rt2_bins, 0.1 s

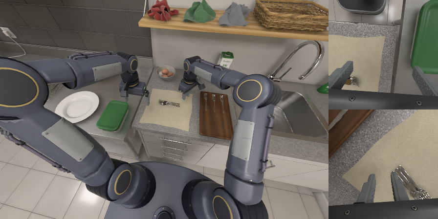R 573 -17 80, 0 0 -100, -80 60 0, 27. L 415 236 156, 0 0 -100, 1 100 0, 110. Base. Head 11 54. Camera 45 15 637, 58 12 -81, 20 -98 0

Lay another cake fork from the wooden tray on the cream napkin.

0 130 118 128 128 128 114 191 128 128 128 128 128 128 0 128 128 128 128 128
